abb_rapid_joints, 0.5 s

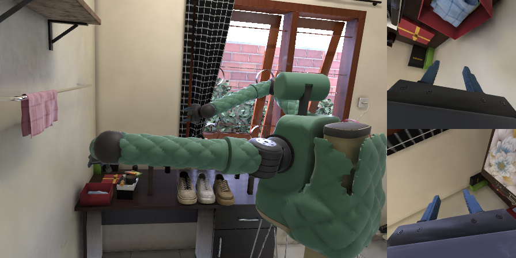R joints 124 30 -118 117 31 -71 27, 845 -25 1215, 97 2 -25, -25 16 -95, 56. L joints 101 61 -116 91 53 -30 49, 974 509 940, 79 -3 -61, 9 99 6, 56. Torso joints 628. Base. Camera -454 1101 1457, 72 -67 -19, -67 -74 6
T_ROB_R: MoveAbsJ [123.9,29.9,-117.9,117.1,31.2,-70.9,26.9], vmax, fine, tool0;
T_ROB_R: g_MoveTo 55.7;
T_ROB_L: MoveAbsJ [100.6,61.4,-115.8,90.7,53.4,-30.4,48.9], vmax, fine, tool0;
T_ROB_L: g_MoveTo 56.3;
Set_torso [627.9];
Set_base [0.0,0.0,0.0];

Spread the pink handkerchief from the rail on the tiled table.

T_ROB_R: MoveAbsJ [119.7,27.8,-117.9,109.7,10.3,-64.0,30.5], vmax, fine, tool0;
T_ROB_L: MoveAbsJ [93.8,63.7,-105.9,94.5,15.4,-25.8,51.9], vmax, fine, tool0;
T_ROB_L: g_MoveTo 56.5;
